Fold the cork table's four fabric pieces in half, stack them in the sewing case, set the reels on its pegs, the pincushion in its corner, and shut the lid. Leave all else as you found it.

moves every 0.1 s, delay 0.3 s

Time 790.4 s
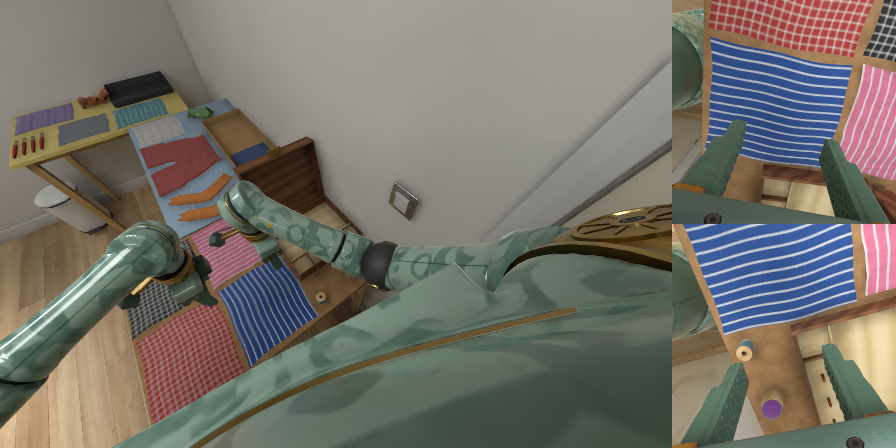C555 R455637319500600500444500583060e521599296 L421637295500600500443500582060e386583232

R501520500e499522499 L501521499e497517502
R500520500e499521500 L501519499e497517502
R500520500e499521500 L500519500e497517502
R500519500e499521501 L500519500e497517503
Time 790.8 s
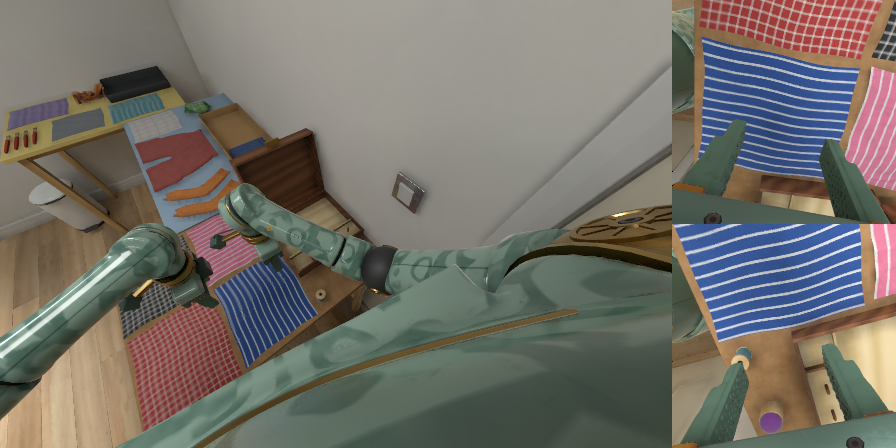C555 R455637318500600500443500582060e521601294 L421638294500600500443500582060e385582232

R500520500e500522501 L500520500e497517503
R500521500e499522500 L500521500e497518503
R501520500e500522501 L500520500e497518503
R501519499e500522502 L501519499e496517503
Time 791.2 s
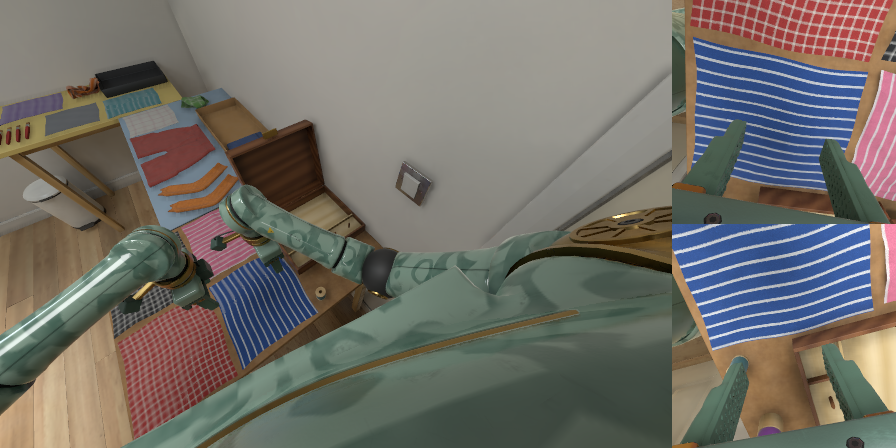C555 R456637317500600500444500583060e522601293 L421637293500600500443500582060e384580232

R500519500e499522502 L501519499e496517503
R500521500e499522501 L500521500e497519503
R500521500e499522500 L500522500e497518503
R501520499e500522501 L500520500e496517503
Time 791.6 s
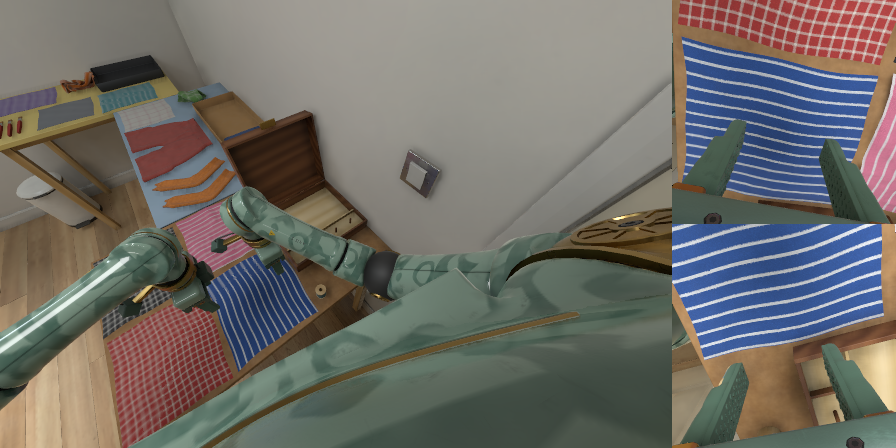C555 R457637316500600500443500582060e522600292 L422637292500600501443499582060e383578231

R500519499e500522502 L500519500e496517503
R500519500e499522502 L500519499e496517503
R500518500e499522503 L500518499e495516504
R500515500e500520507 L500514500e494514505
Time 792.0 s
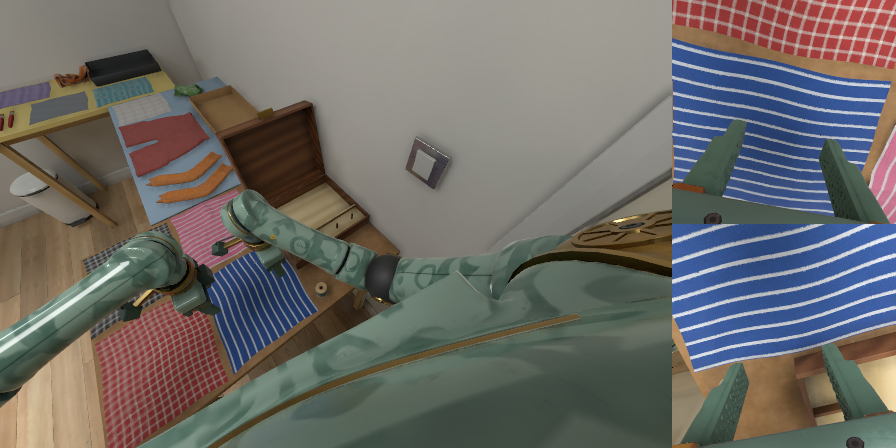C555 R457637314500600500443500582060e523603290 L423637290500600501443499582060e382578231

R500510500e500515507 L501510500e495510505
R501504500e500508503 Le497503503
hold
hold
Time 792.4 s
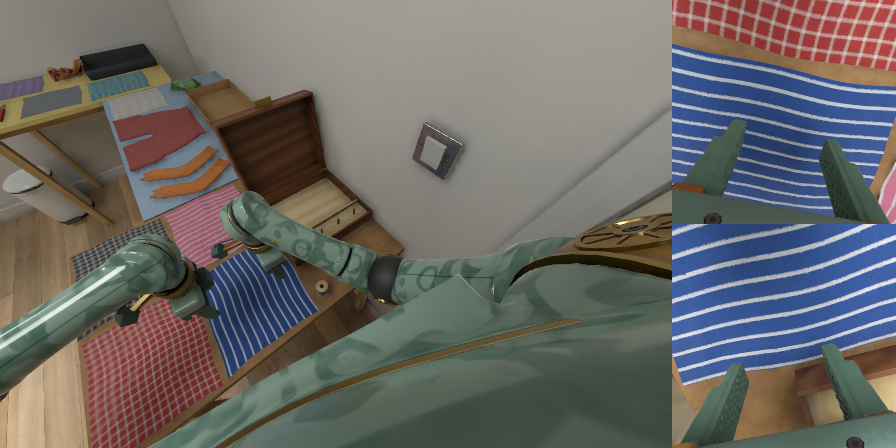C555 R458636312500600500443500582060e524602290 L424636288500600501443499582060e381575230

hold
L500501500
hold
R500503499 L500502499
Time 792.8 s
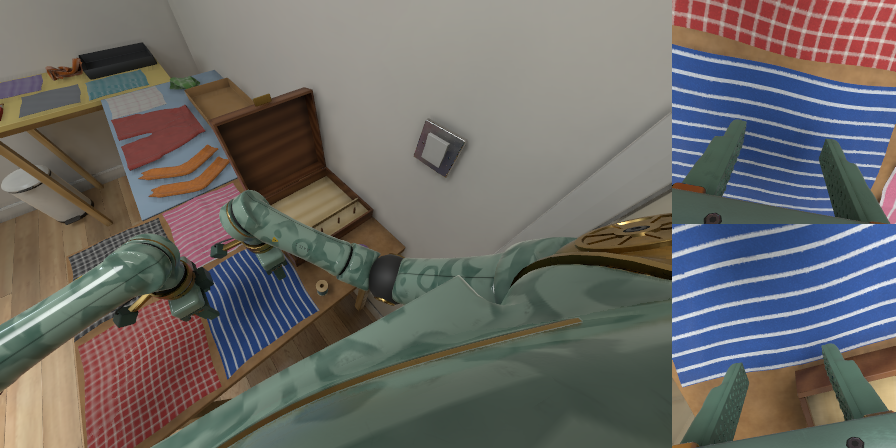C555 R459635312500600500443500582060e524603291 L424635288500600501443499582060e380575231

R500507499 L500506499
R500510499500499500500 L500511499
R499513500 L501514499500499500500
R499515499500499500500 L501516499
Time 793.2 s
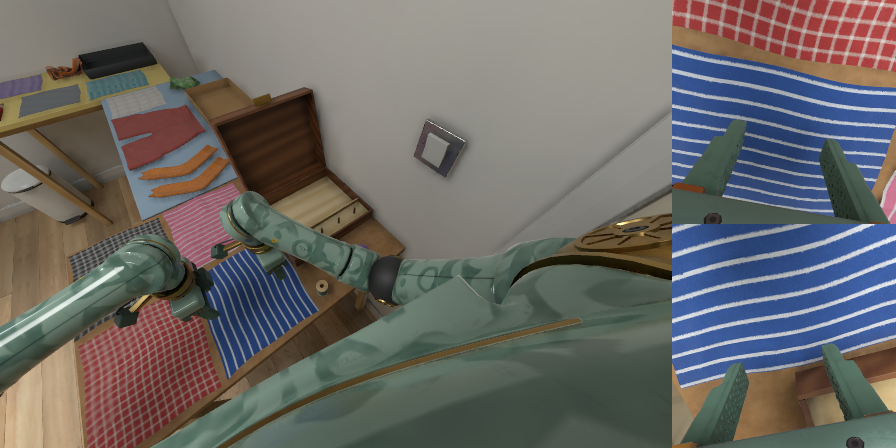C555 R458636312500600500443500582060e524603290 L424636288500600501443499582060e380575230

R500517499 L500517499500499500500
R500517499500499500500 L500518498
R499517499 L501517498500499500500
R499517499500499500500 L501517498
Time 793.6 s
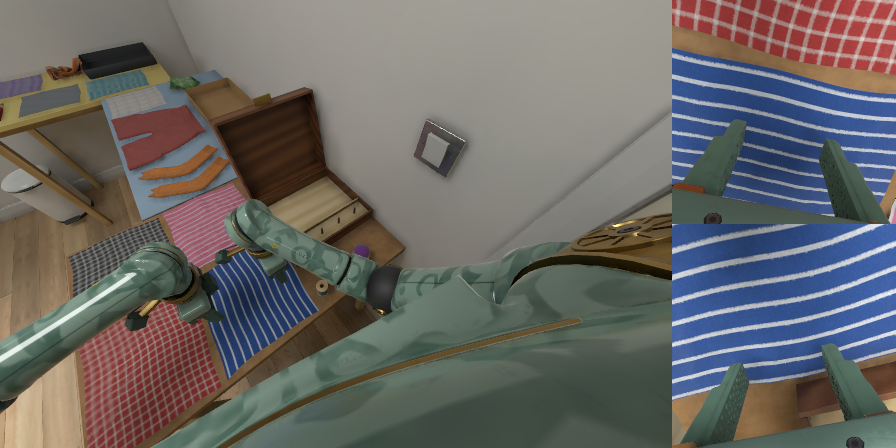C555 R458642312500600500442500582060e524604286 L424642287500600500442500582060e382578229

R500516499e503502498 L500516499
R500513500501499501500e504501502 L500513499500499500500
R500510500 L500511499
R500506499500499500500 L500507499
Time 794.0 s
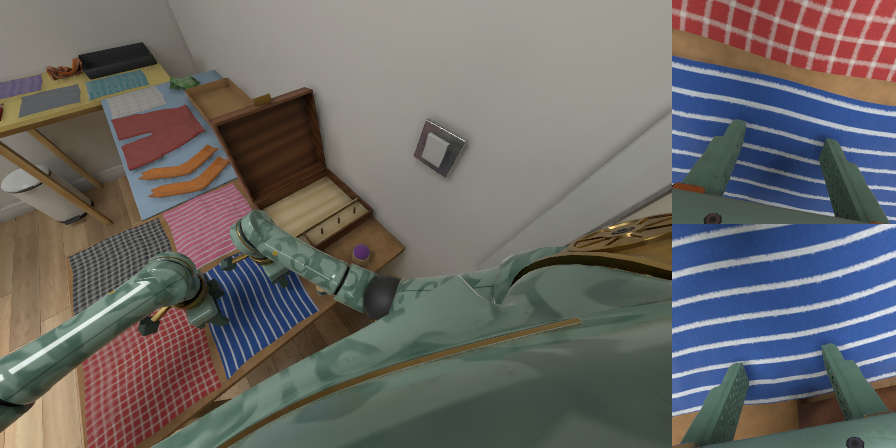C555 R458650311501600499441501581060e522605281 L424650287500600500441500581060e384581228

R500503499
hold
hold
L500501500
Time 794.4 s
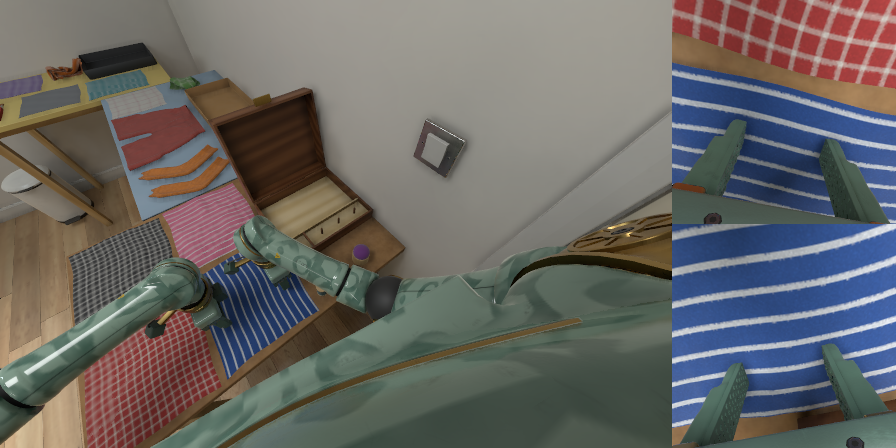C555 R458653312500600500440500580060e523606281 L424654287500600500441500580060e385583228

hold
L500501500
L500501500
L500501500
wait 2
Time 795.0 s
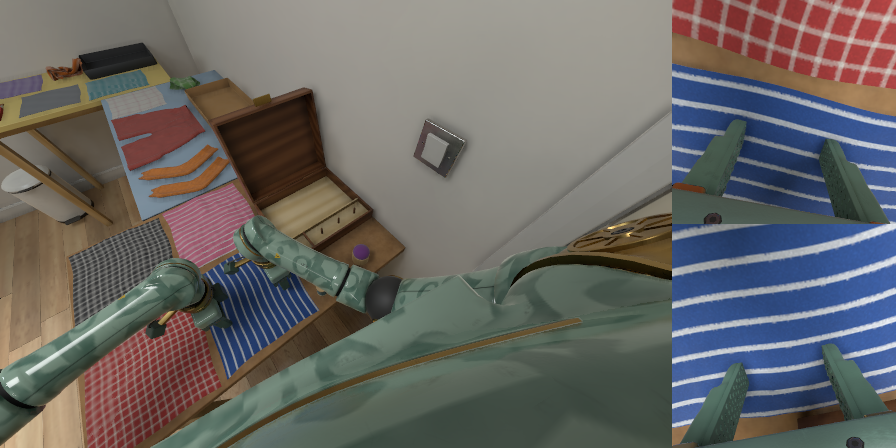C555 R458653312500600500441500580060e523606281 L424655287500600500441500580060e385583228

R500503499500500500490 L500502500500500500490
R500503499500500500490 L500502500500500500490
R500503499499499500490 L500502500500500500495
R500503500500499500495
R500503500500500500500
hold
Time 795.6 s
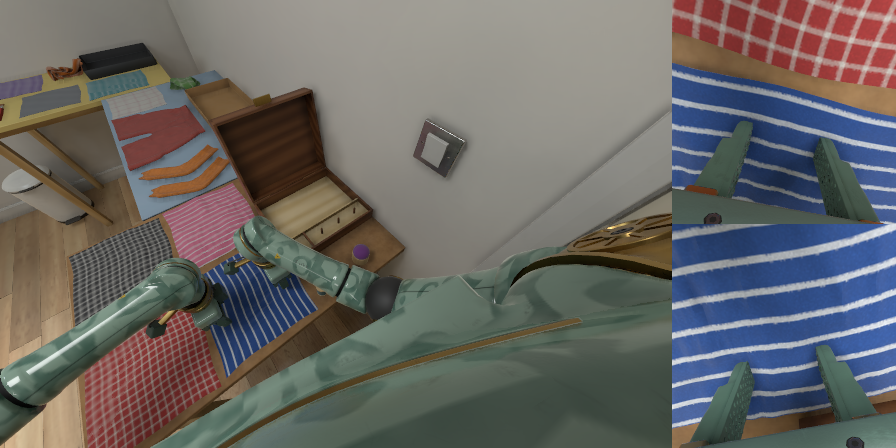C555 R457653311500600500441500581051e523606281 L424655287500600500441500580050e385584228

R500503500500500500491 L500502500500500500492
hold
hold
R501503500500500500503
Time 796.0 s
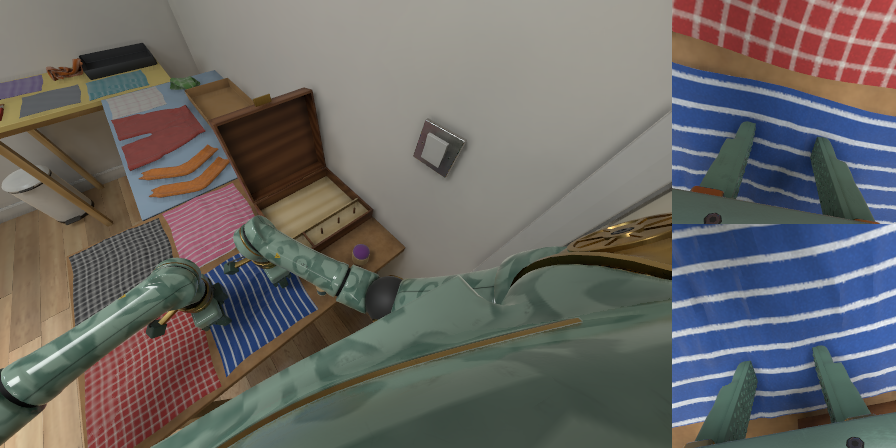C555 R457653312500600500440500580038e523606281 L424655287500600500441500580039e385584228

R501503500500500500494 L500502500500500500493
R501503500500500500490
hold
R501503500500500499503
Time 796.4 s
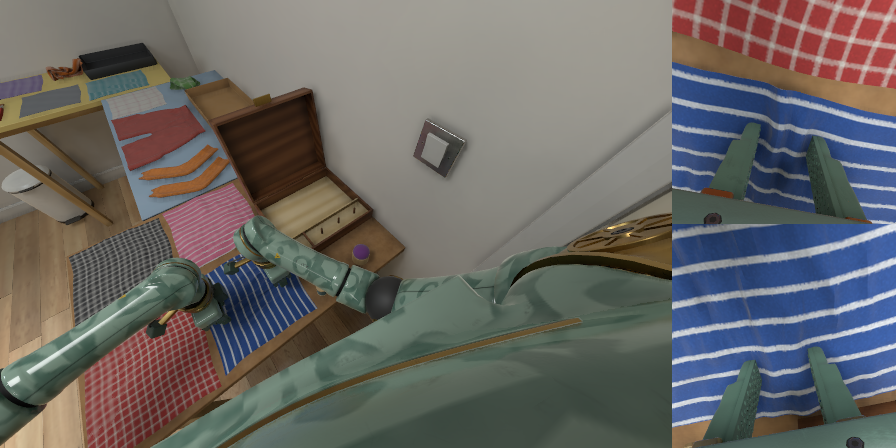C555 R457653312500600500440500580040e523606281 L424655287500600500441500580039e385584228

R500503500500500499494 L500502500500500500493
R500503500500500500490
hold
R501503500500500500503
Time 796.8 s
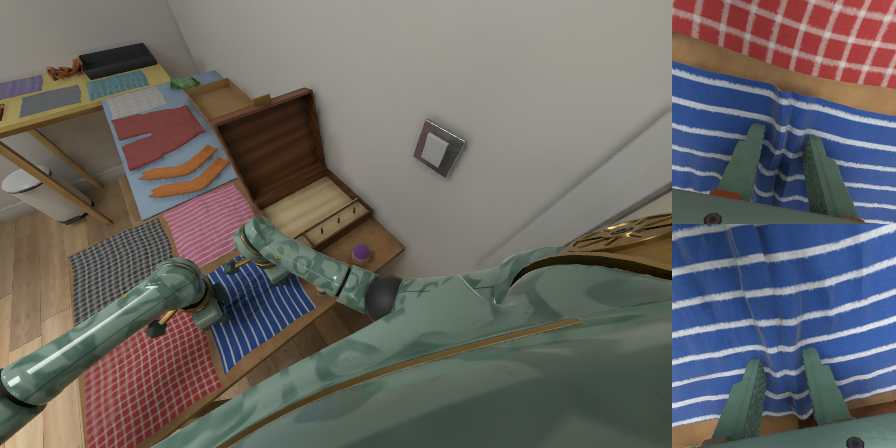C555 R457653311500600500440500580033e523606281 L424655287500600500441500580032e385584228

R501503500500500500495 L500502500500500500492
R501503499500500500490
hold
R501503500500500499503
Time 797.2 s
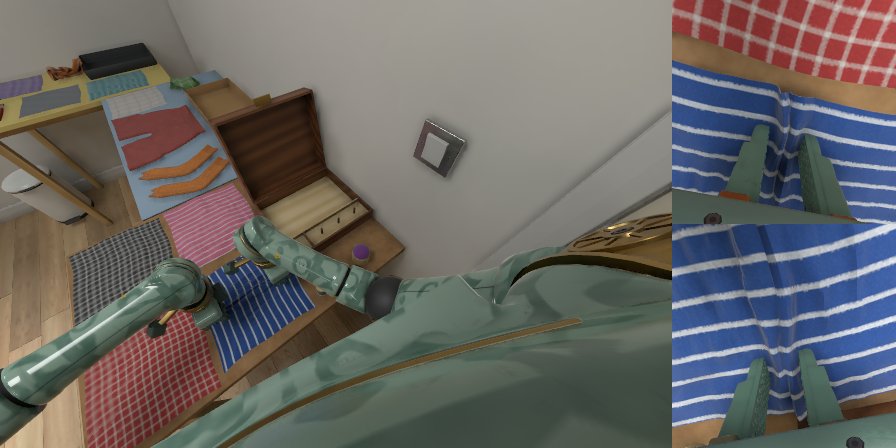C555 R457653312500600500440500580026e523606281 L424655287500600500441500580025e386584228

R501503501500500499495 L499502500500500500494
hold
R501503500
hold
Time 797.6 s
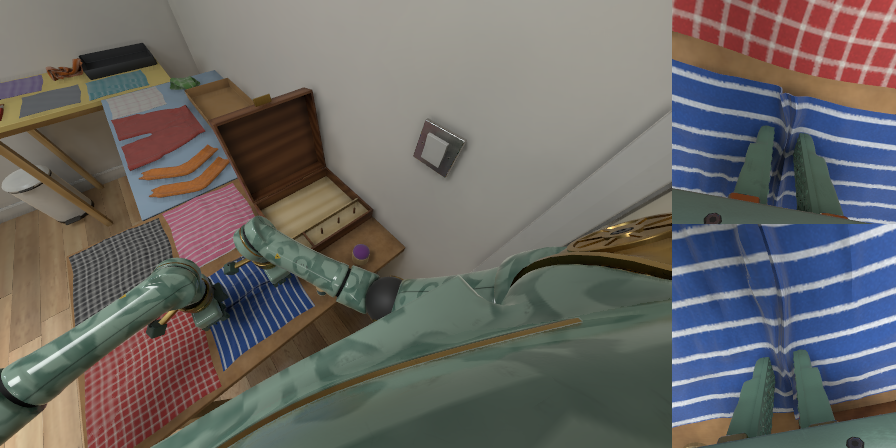C555 R457653311500600500440500580019e523606281 L424655287500600500441500580018e386584228

R501503500500500500495 L500502500500500500495
hold
R501503500500500500503 L500502500500500500504
hold
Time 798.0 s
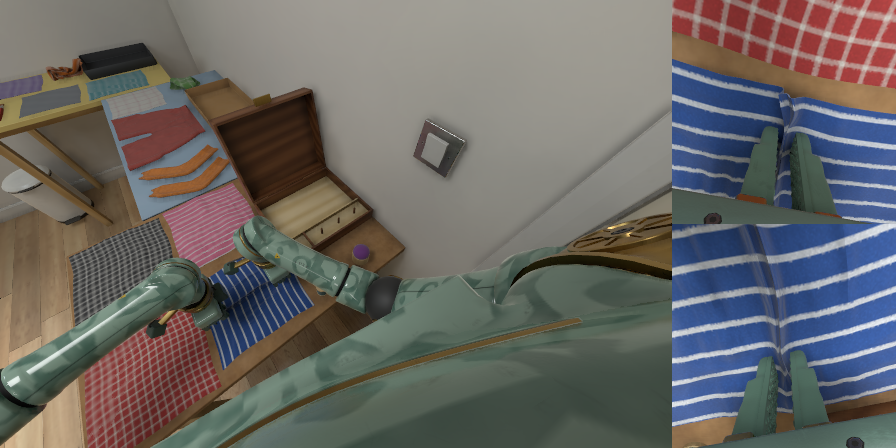C555 R457653311500600500440500580005e523606281 L424655287500600500441500580005e385583228

R501503500500500499495 L500502500500500500495
L500502499
hold
hold
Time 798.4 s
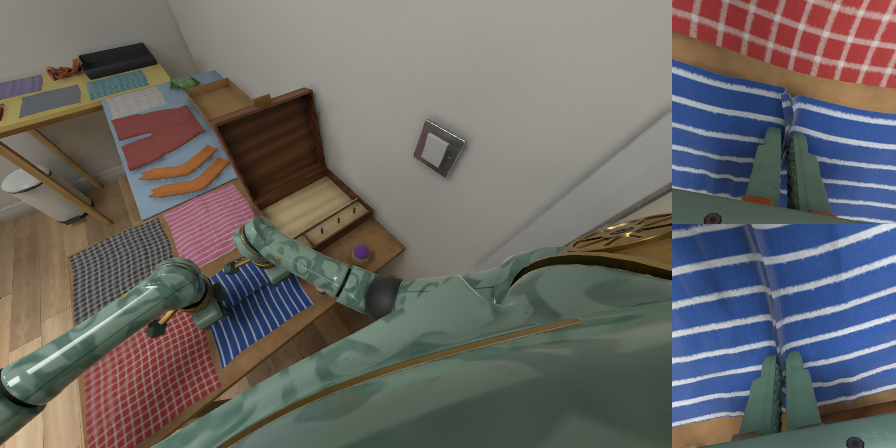C555 R457653311500600500440500580004e523606281 L424655287500600500441500580005e386583228

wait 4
R501498500500500500500 L500496499
R501493500 L500491499
R500487500 L500487500501500501500
R500485501501500501500 L500485500
R500485501502500501500 L499485500501500501500
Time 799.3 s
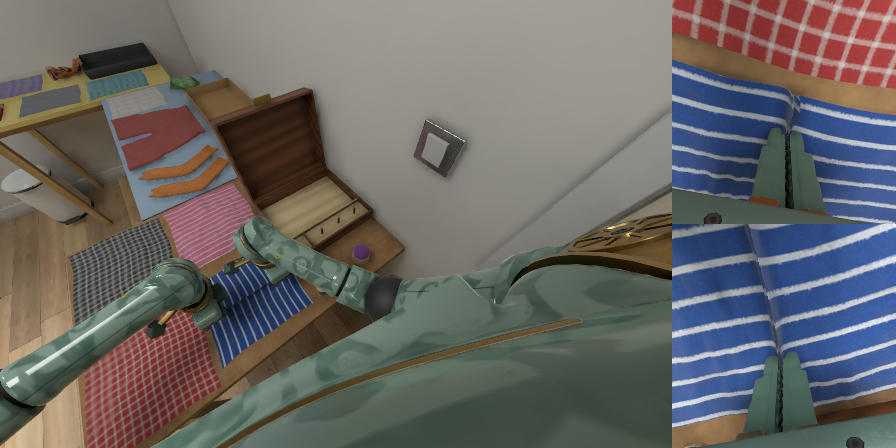C555 R458653311500600500440500580002e523606281 L424654286500600500441500580002e385583228

R500485501502500501500 L499485501502500501500
R499484501502500501500 L500484500502500502500
R500483501502500502500 L499483500502500502500
R500482501502500502500 L499483501502500502500
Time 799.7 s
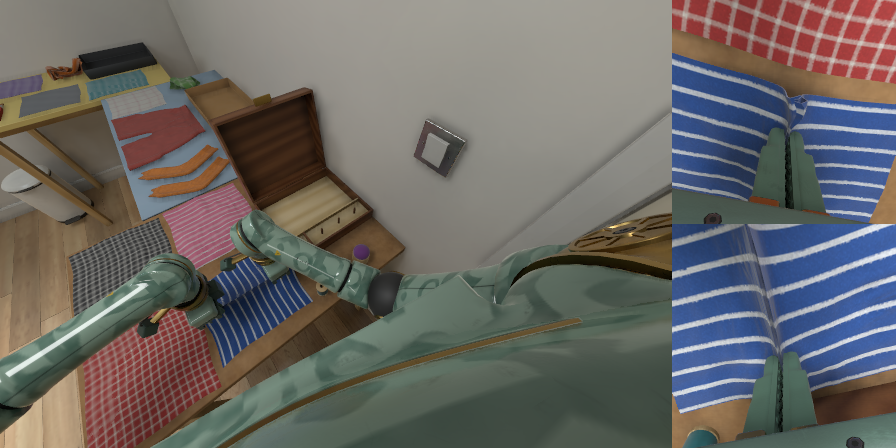C555 R458647311499600502440498580002e524605283 L424648287499600501441498580002e383581228

R500482501503500502500 L499482501503500502500
R500481502504500503500 L499480501504500503500
R499479502504500503500 L500479502504500504500
R499479503505500503500 L500479502505500504500
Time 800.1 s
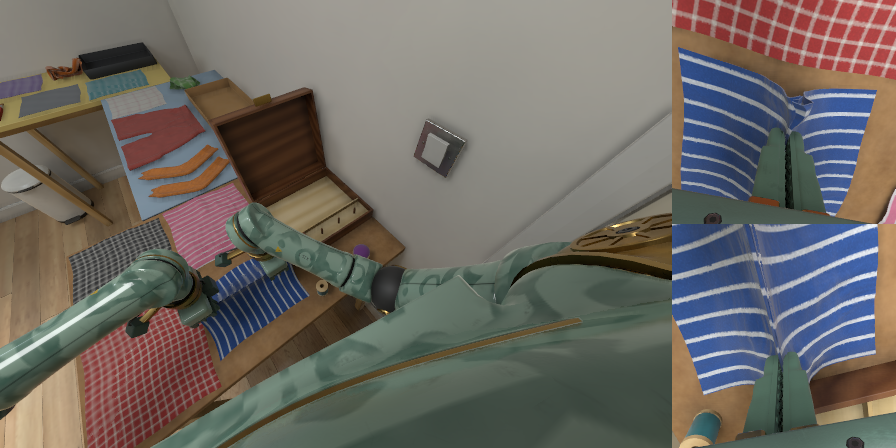C555 R457640312496600505440494580002e526605286 L424641287496600505441494580002e381578228

R500479504505500504500 L499479503505500504500
R499480504505500504500 L499481503505500504500
R499481504505500503500 L499482504505500504500
R499483506505500503500 L499483505505500504500
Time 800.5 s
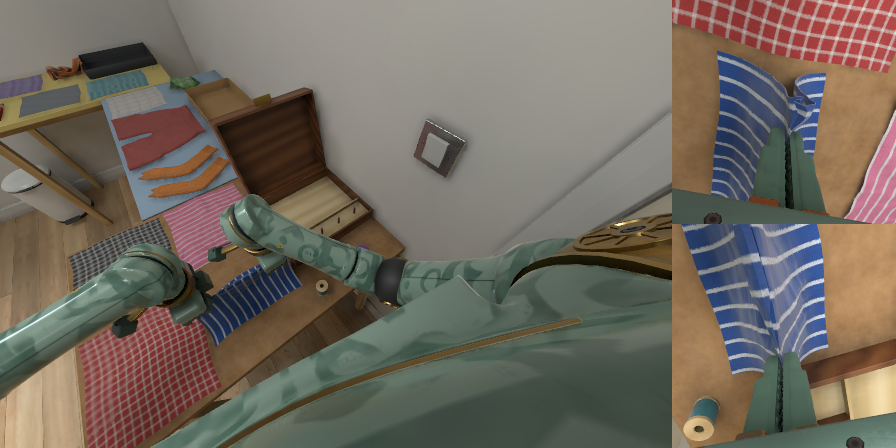C555 R457631313491599511441486579002e527604290 L424632288491599512441485580002e379574228

R499484507505500503500 L499484506504500503500
R500485509504500503500 L500485508504499503500
R500485511504499503500 L500485510504499503500
R500486513504499503500 L500486511504499504500
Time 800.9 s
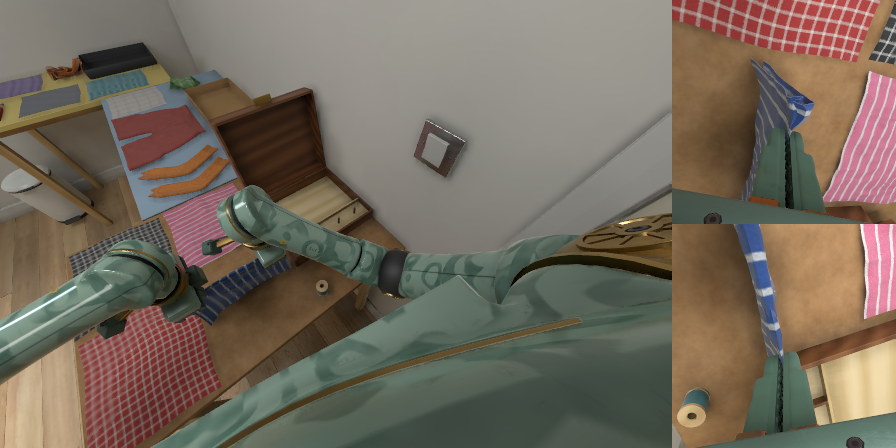C555 R456622315485597520442475578002e528602295 L423623290485597520443475578002e378570231

R500487514505499503500 L500486512504499503500
R500488516505499503500 L501488513504498503500
R500489515504499503500 L500489513504498503500
R500493510 L500493508
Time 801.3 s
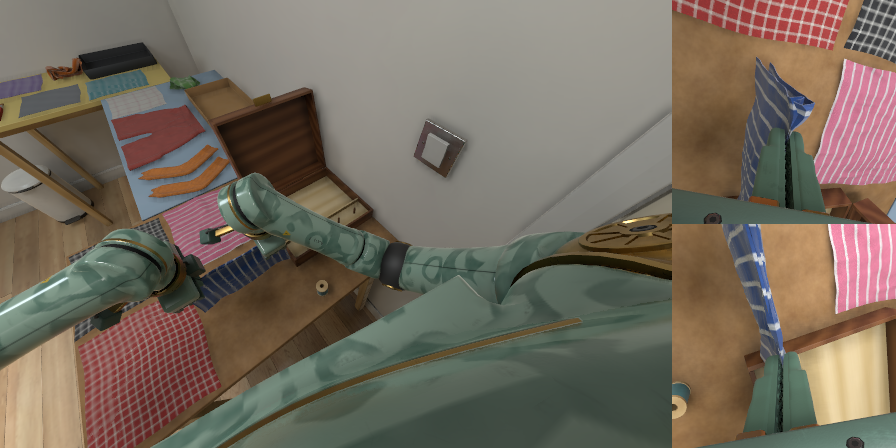C555 R456616319481595524442469576002e528601297 L423617294481595525443469576002e378569234

L500497503501500501500
hold
hold
L500500499
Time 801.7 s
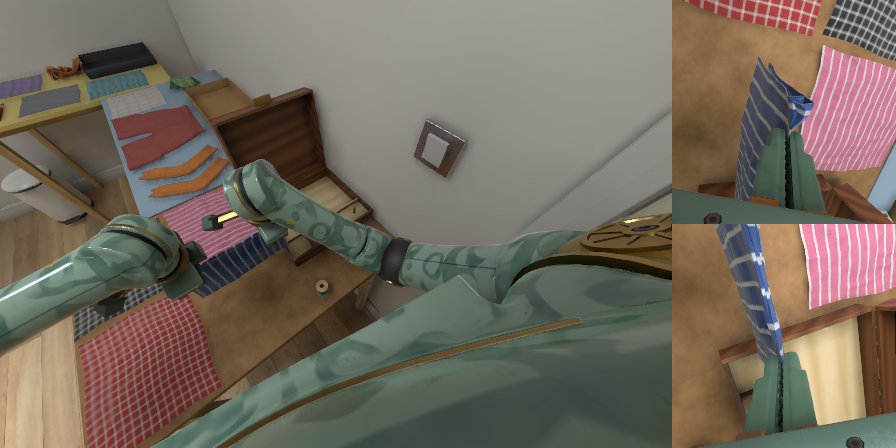C555 R456612325477593529443463573002e529600298 L423613299477593529442463573002e379567238

hold
hold
hold
hold
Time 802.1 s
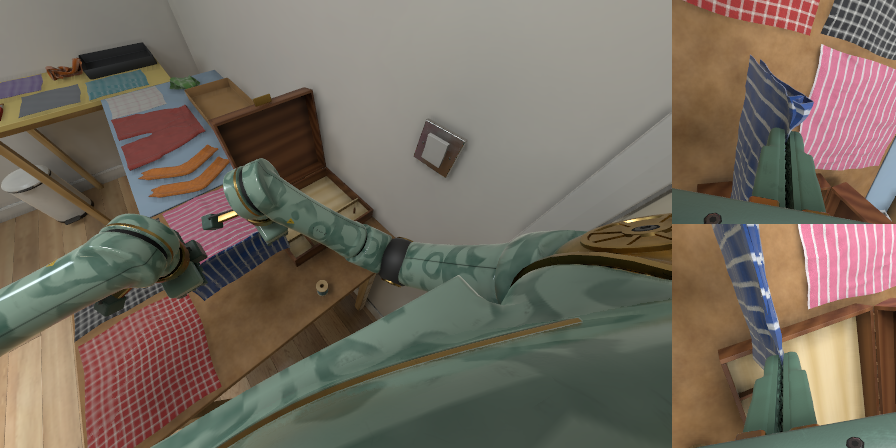C555 R456612325477593529443463573002e529600298 L423613300477593529443463573002e380567238

hold
hold
hold
hold
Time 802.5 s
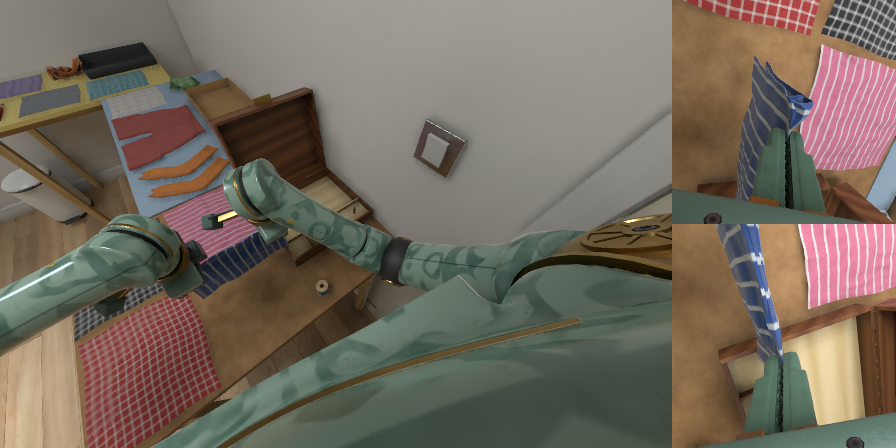C555 R456612325477593529443463573002e529600298 L423613300477593529443463573002e380567238

hold
hold
hold
hold
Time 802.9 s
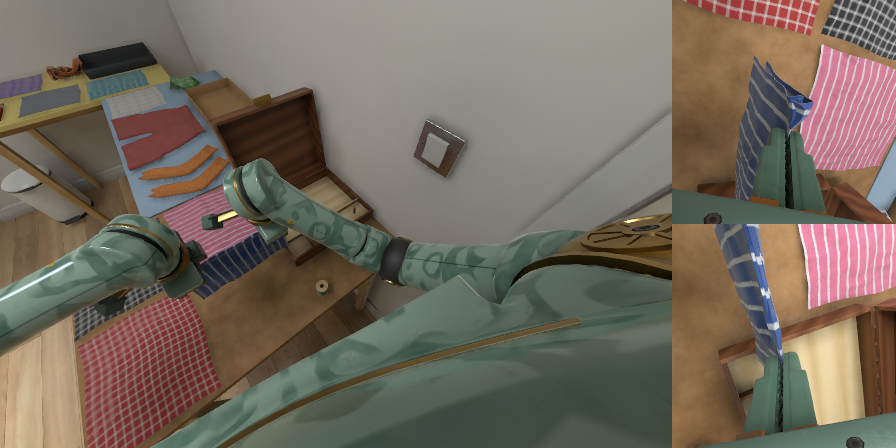C555 R456612325477593529443463573002e529600298 L423613299477593529443463573002e380567238

hold
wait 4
B503499498
B508495494
B514491489
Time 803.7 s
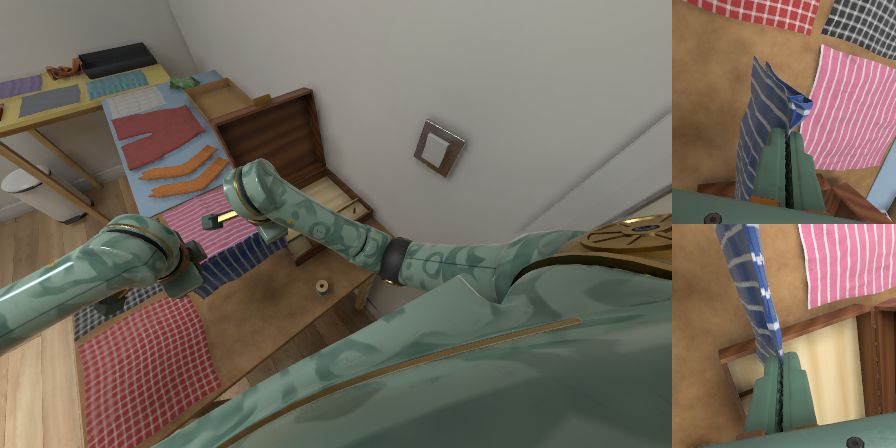C555 R456612325477593529443463573002e529600298 L423613299477593529443463573002e380567238

B518488486
B521487484
B522487484
B519488485
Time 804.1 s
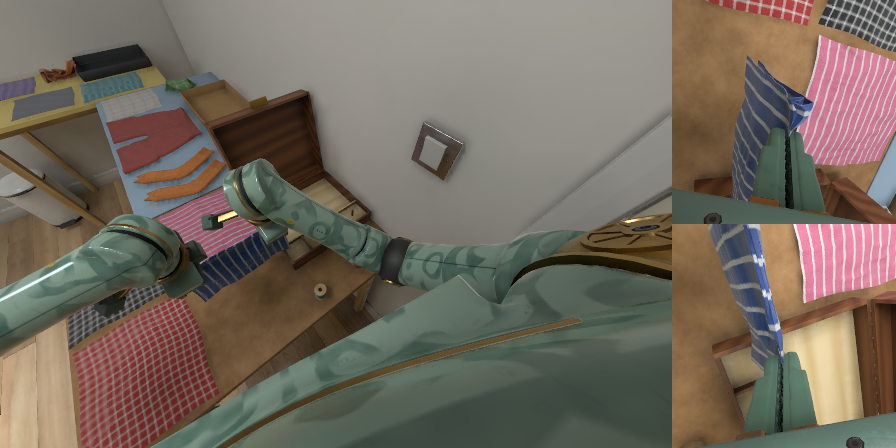C555 R456612325477593529443463573002e529600299 L423613300477593530443463573002e380567239

B514491488
B509495493
hold
hold
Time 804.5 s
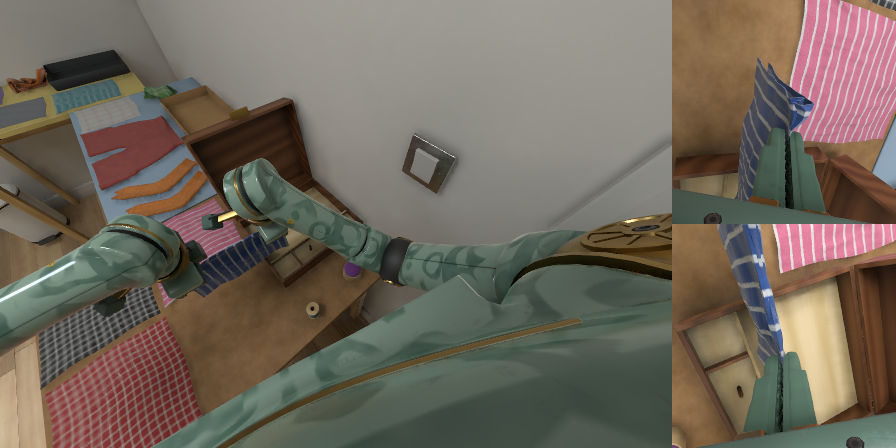C555 R456612325477593529443463573002e529600298 L423613299477593529443463573002e380567238

hold
hold
hold
hold
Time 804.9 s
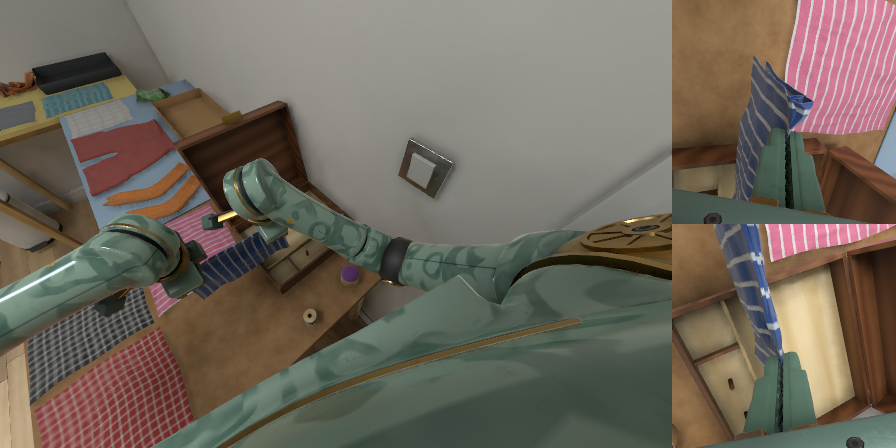C555 R456612325477593529442463573002e529600298 L423613300477593529443463573002e380567238

hold
hold
hold
hold
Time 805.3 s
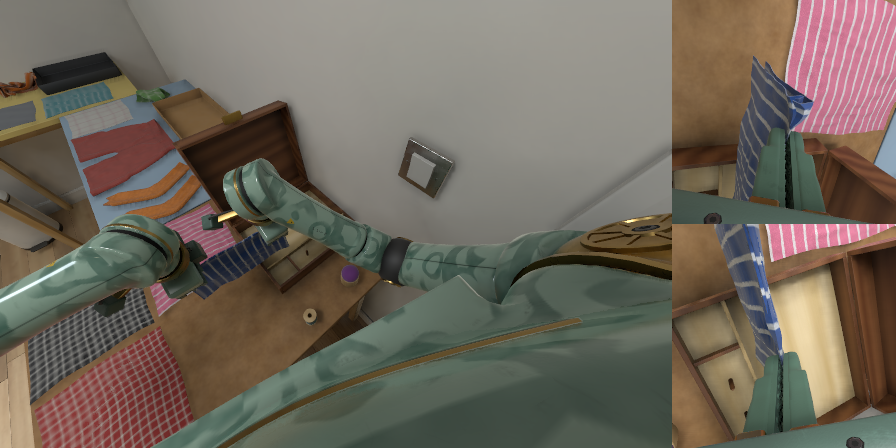C555 R456612325477593529443463573002e529600298 L423613299477593529443463573002e380567238

hold
hold
hold
hold
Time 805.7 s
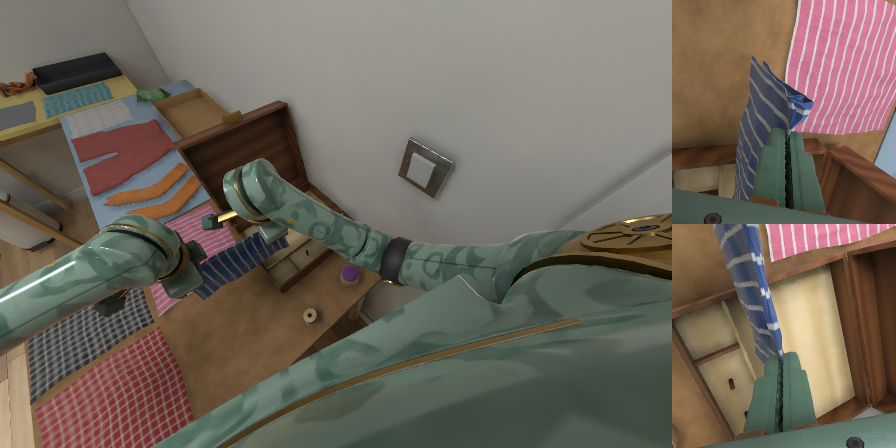C555 R456612325477593529443463573002e529600298 L423613299477593529443463573002e380567238

R505497511501499501500 L505497510501499501500
R509494522502499501500 L510494520
R511493527502499502500 L512493524502499501500
R511494526502499502500 L511494524503499502500
R510495525503499501500 L510495523502499502500
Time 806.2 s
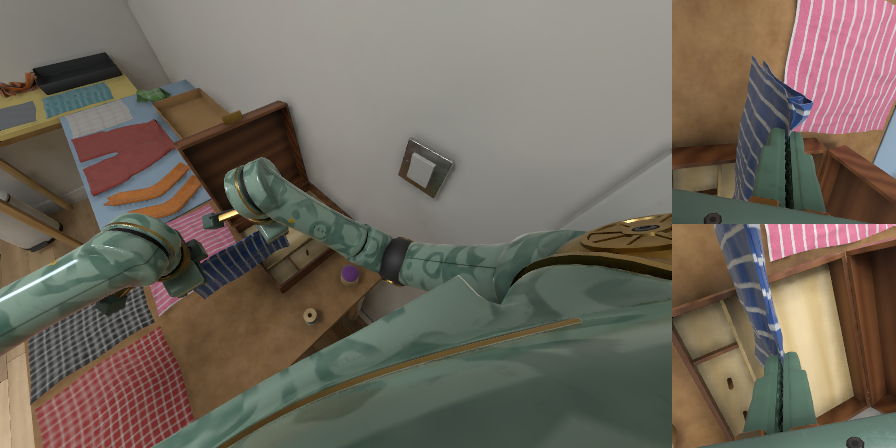C555 R457611329476592530442462572002e530600300 L425612303476592530442462572002e382567243

R509496525503499501500 L510495523502499502500
R509497525502499501500 L509496524502499502500
R508498525502499501500 L509498523502499501500
R508499525502500502500 L508499523502499501500
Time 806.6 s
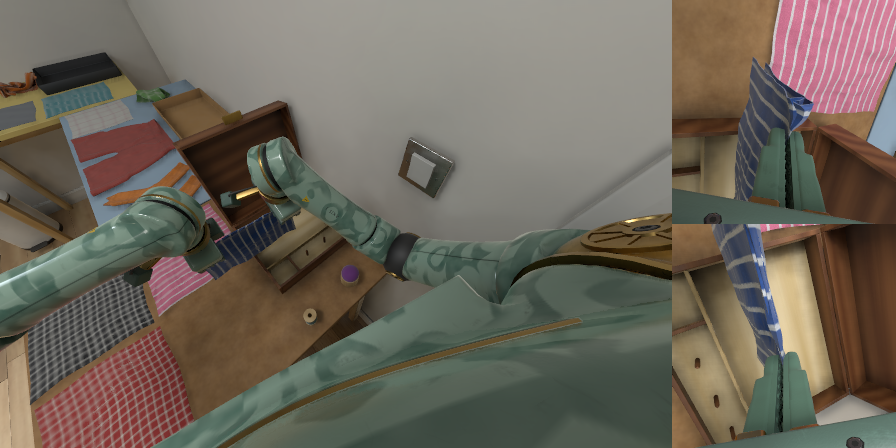C555 R461609338474591532442459570002e532600301 L429610312474591532442459571002e387566250

R508500525502500502500 L508499524502499502500
R508500526503499501500 L508499525503499502500
R508500527503499501500e497500499 L508500526503499502500
R508501526502499502500e492501495 L508501525502499502500
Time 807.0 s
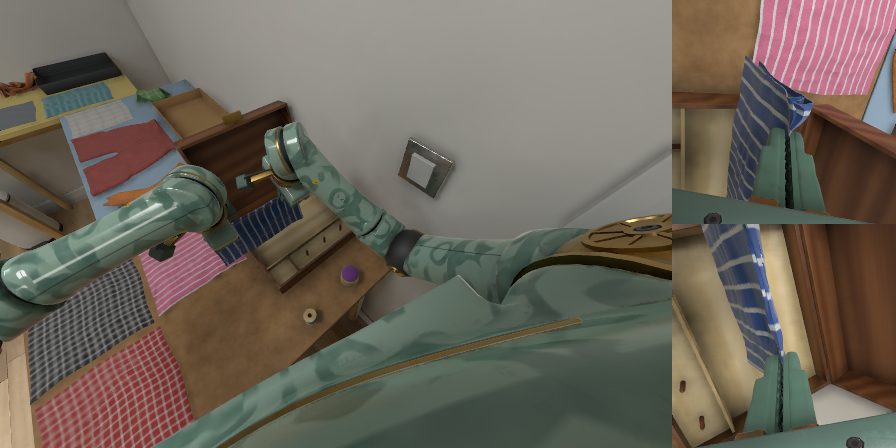C555 R465608351471590533442456568002e534599303 L433609324471590533442456568002e395566259

R507502525502500502500e489500494 L507501524502499502500
R506502524502500501500e488499495 L506501523
R504501522502500500500e489497499 L504502522502500501500
R502502520502500500500e489496500 L501502520
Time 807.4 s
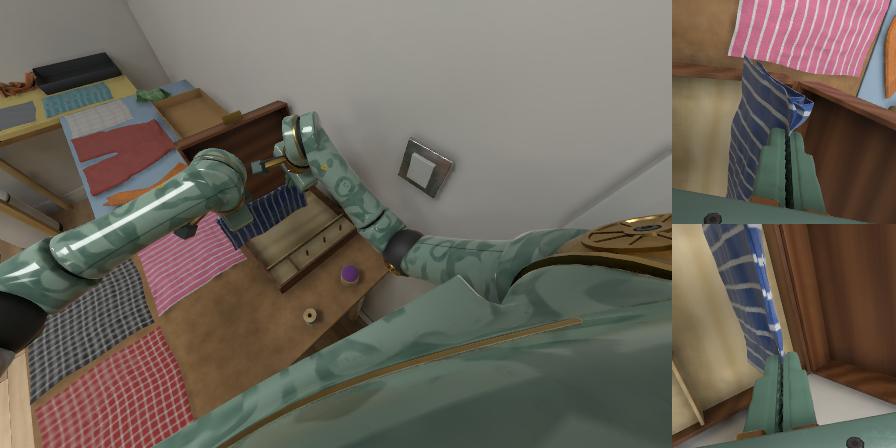C555 R467608361468588535442453566002e532599302 L436609333469588535442453566002e401566264

R500502517e487496498 L499502517
R498503514e488495499 L498503514
R497506512 L497506512
R496509511 L496508512
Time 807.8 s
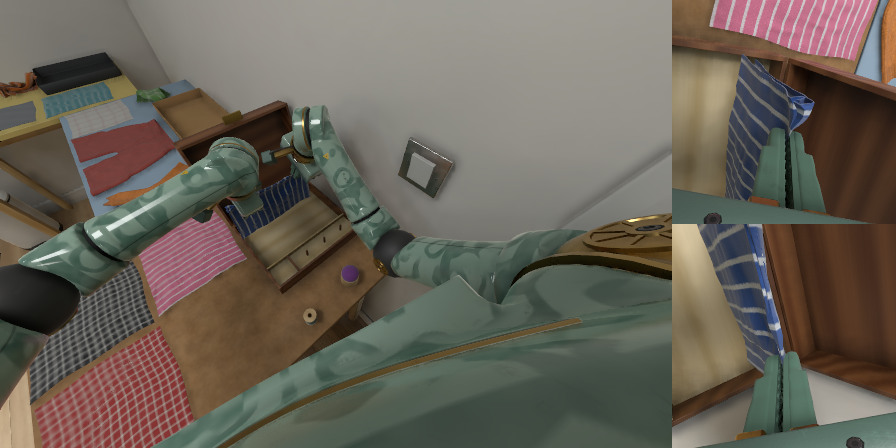C555 R469610371467587537442451565002e527597302 L438611343467587537442451565002e408565269

R496511510 L496511511
R496512509 L495513510
R495512507 L495513508
R497508504 L497508504
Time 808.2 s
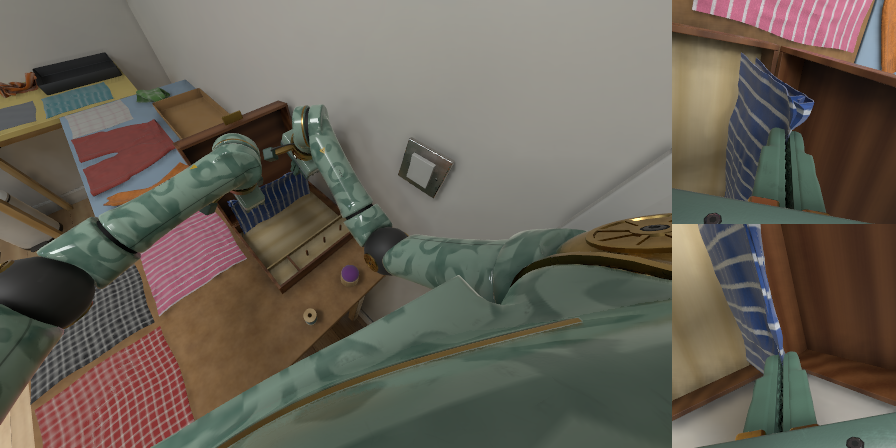C555 R467613378467587537442451565002e522595302 L436614350467587537442450565002e412566271

hold
hold
L500500499500499500500
hold
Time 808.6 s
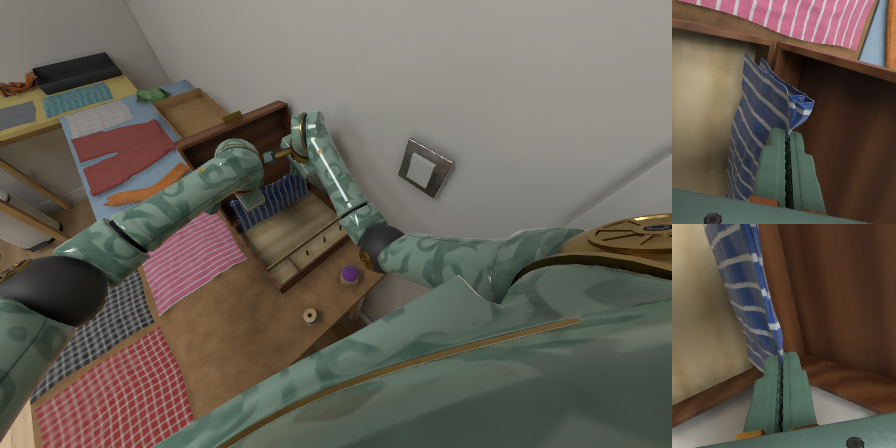C555 R466618380467587537442450565002e521594302 L435618353467587537443450565002e414567271

hold
hold
hold
R501499500 L501499499
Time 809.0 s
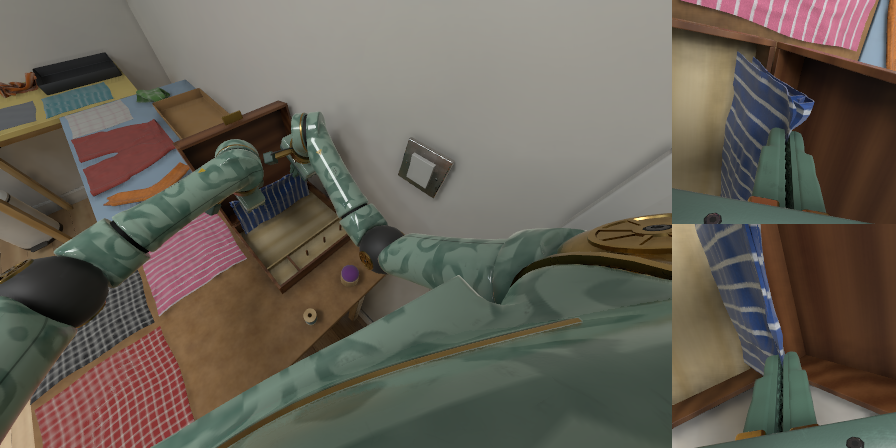C555 R466617380467587537442450565002e521594302 L435619353467587537442450565002e414567272

R501498500
hold
L500499499
hold
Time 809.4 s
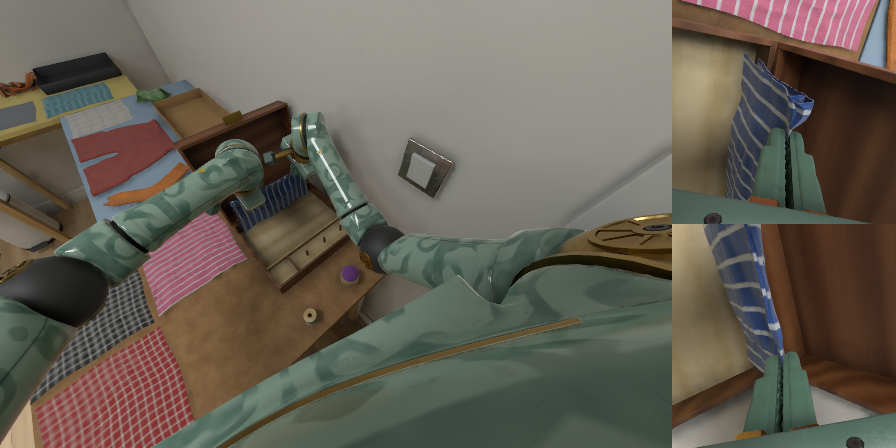C555 R466617380467587537442450565002e521594302 L435618353467587537442450565002e414567272

hold
hold
R501505499 L501505499
R502510498 L501510498
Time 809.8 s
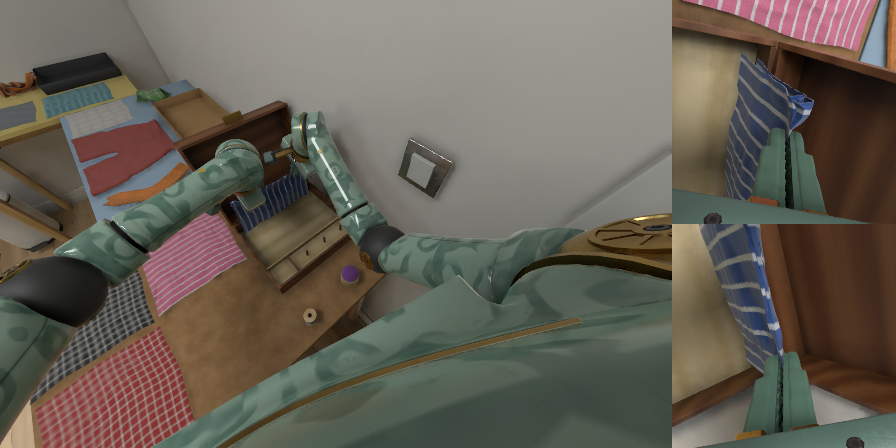C555 R466617380467587537442450565002e521594302 L435618352467587537442450565002e414567271

R503512497 L502512497
R503512496 L503511496
R504512495 L504512495
R505512495 L504512495
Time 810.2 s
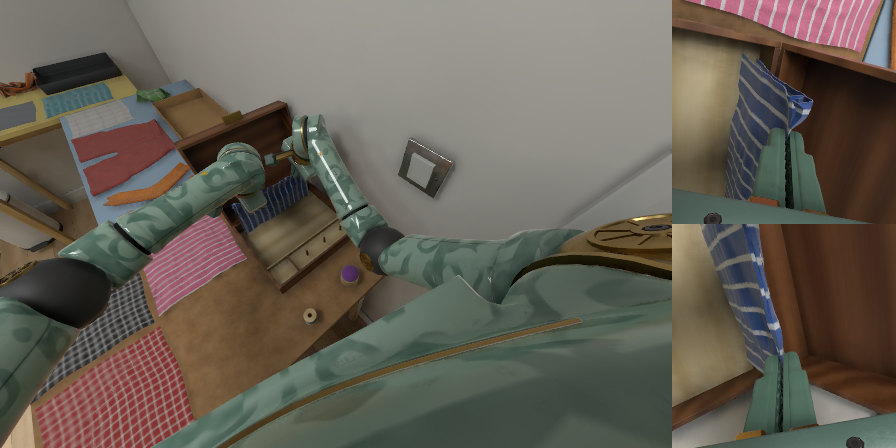C555 R466620380467587537442450565002e521596300 L435621352467587537442450565002e414568271

R506512494 L505512494
R507512492 L507512492
R508513490 L508512490
R509512490 L509512489
